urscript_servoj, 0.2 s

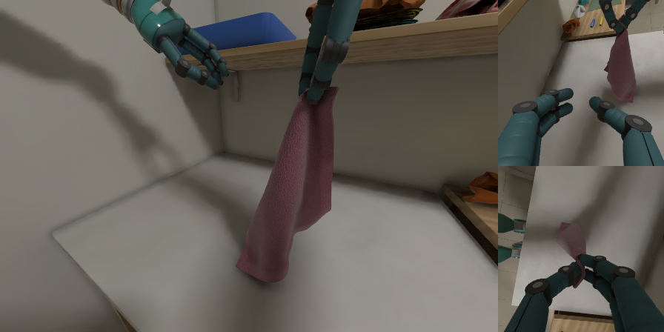R joints 119 35 -87 91 110 -72 63, 438 65 1079, 11 16 -98, 96 25 15, 0, tips 0 -7 147, 12 6 147, -12 6 148. L joints 121 95 -118 107 147 -40 6, 487 256 1100, 37 -64 -67, -92 -15 -36, 22, tips 0 20 146, 12 -19 146, -12 -19 147. Torso joints 484. Base. Head 26 24. Camera 191 40 1075, 82 40 -41, 43 -90 0
servoj([2.0776, 0.6136, -1.5202, 1.5849, 1.9282, -1.2529, 1.1016]) # right
rq_move(255) # right
set_thumb([0.000, -0.007, 0.147]) # right
set_index([0.012, 0.006, 0.147]) # right
set_middle([-0.012, 0.006, 0.148]) # right
servoj([2.1125, 1.6505, -2.0529, 1.8680, 2.5682, -0.6944, 0.1088]) # left
rq_move(211) # left
set_thumb([0.000, 0.020, 0.146]) # left
set_index([0.012, -0.019, 0.146]) # left
set_middle([-0.012, -0.019, 0.147]) # left
set_torso([0.484])
set_base([0.000, 0.000, 0.0000])
set_head([0.4498, 0.4208])

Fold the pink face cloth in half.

servoj([2.1005, 0.6095, -1.5205, 1.5511, 1.9367, -1.3280, 1.0208]) # right
rq_move(254) # right
set_thumb([0.000, 0.006, 0.141]) # right
set_index([0.012, -0.003, 0.143]) # right
set_middle([-0.012, -0.005, 0.143]) # right
set_index([0.012, -0.019, 0.147]) # left
